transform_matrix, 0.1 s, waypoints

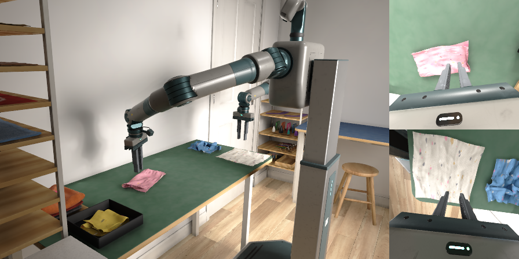R 426 -223 888, 0 1 -100, 100 2 0, 34. L 558 547 870, 3 -10 -99, -29 95 -10, 22. Base. Camera -464 1469 1396, 58 -78 -24, -80 -61 2
right matrix: -0.017 1.000 -0.002 0.426 1.000 0.017 0.009 -0.223 0.009 -0.002 -1.000 0.888; gripper: 0.034
left matrix: -0.958 -0.285 0.030 0.558 -0.287 0.953 -0.097 0.547 -0.001 -0.102 -0.995 0.870; gripper: 0.022
base: 0.000 0.000 0.000

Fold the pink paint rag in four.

right matrix: -0.018 1.000 0.007 0.426 1.000 0.018 0.001 -0.223 0.001 0.007 -1.000 0.888
left matrix: -0.959 -0.282 0.034 0.548 -0.284 0.952 -0.110 0.577 -0.002 -0.115 -0.993 0.840; gripper: 0.037
base: 0.000 -0.001 0.000
